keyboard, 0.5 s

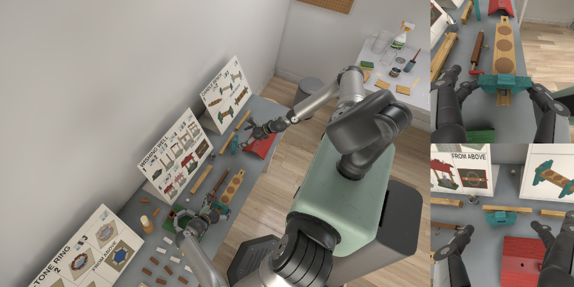R 171 1159 893, -65 72 23, 33 0 94, 103, tips 0 -61 145, 23 103 129, 0 60 147, -23 100 131. L 37 1224 519, 44 60 67, 84 -2 -54, 75, tips 0 50 145, 23 -78 145, 0 -42 143, -23 -78 145. Base. Camera 1295, 1 81 59, 100 -1 0

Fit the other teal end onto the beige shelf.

R> a22 f36 w2 L> x15
